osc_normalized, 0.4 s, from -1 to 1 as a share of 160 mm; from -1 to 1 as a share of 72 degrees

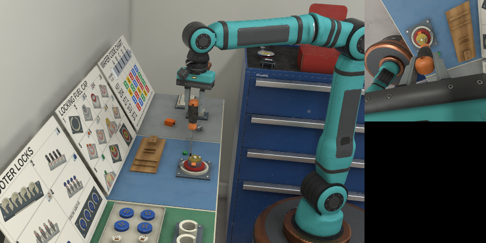R 604 75 1028, 0 2 -100, 90 -44 -1, 31. Camera 905 1481 1627, -17 -90 -41, -99 16 5

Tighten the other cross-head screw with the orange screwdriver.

[-0.002, -0.001, 0.086, 0.003, 0.001, 0.189, 0.61]
